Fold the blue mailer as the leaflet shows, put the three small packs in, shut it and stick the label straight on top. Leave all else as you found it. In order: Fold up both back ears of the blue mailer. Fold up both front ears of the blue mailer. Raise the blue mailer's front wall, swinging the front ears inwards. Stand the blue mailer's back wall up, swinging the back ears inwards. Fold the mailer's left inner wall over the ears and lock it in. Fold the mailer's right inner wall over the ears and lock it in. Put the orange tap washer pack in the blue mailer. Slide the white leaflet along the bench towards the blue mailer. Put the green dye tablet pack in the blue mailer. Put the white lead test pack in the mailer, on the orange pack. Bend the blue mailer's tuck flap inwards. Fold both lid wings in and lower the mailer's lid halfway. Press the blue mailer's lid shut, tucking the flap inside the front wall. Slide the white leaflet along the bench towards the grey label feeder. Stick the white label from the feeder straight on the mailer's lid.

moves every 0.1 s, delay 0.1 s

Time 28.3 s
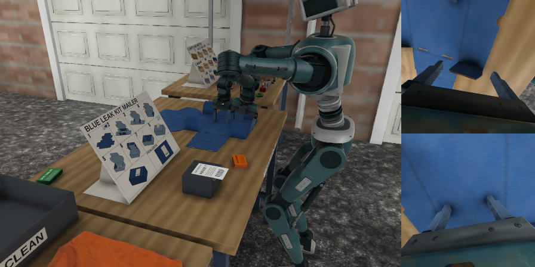C526 R529671641500600500408500539083e580589689 L544659597481598508590521462110e524568534

L499509500
R500510500
L499500500
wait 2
L498500501
hold
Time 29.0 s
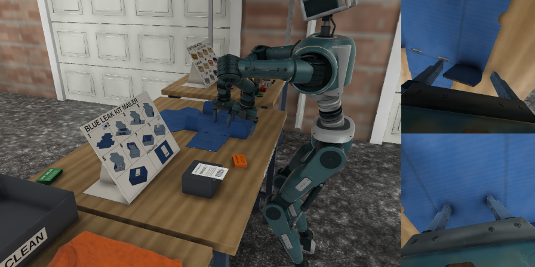C526 R529671641500600500408500539083e580589688 L544663597481598508590521462110e524572535

hold
hold
R500488500 L498478501500499499500
R500465500 L498459502501495499482
R500448501500501501500 L500464504502486497500
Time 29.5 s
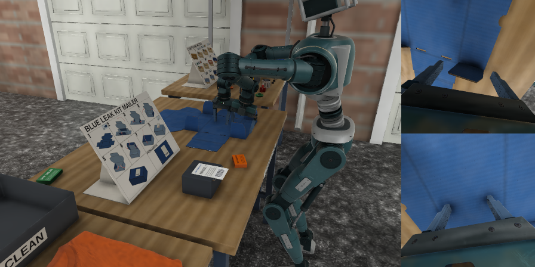C526 R529668641501600500408501539083e580589689 L543657597481598508591520464110e524570534

R505449503500503501487e505471511 L501480506502477494472e501491499
R513464509500512500500e511476516 L499491509502473493500e499497503
R521481515500522500479e516485522 L499496509503472493475e499502503
R526494518499527500500e520493524 L501498509503473493500e499505503
R527498519500528500486 L500498509503472493479e499505502
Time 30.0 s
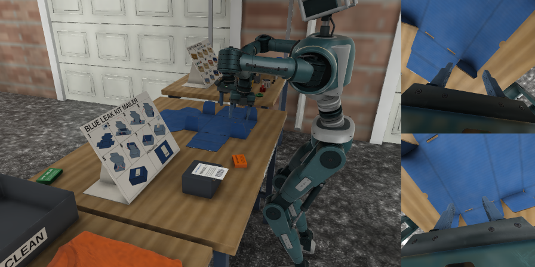C526 R536649646499600500419499559060e585576697 L543648601489599506599511508065e525565533

R526500518500527499500 L500499508503473493500e499505501
R525501517500527499488 L500500508503473493481
R525501517500528500500 L499500509503473494500
R525501517500528500488 L500501509503473493481
R525500518500528500500 L500501509503472493500
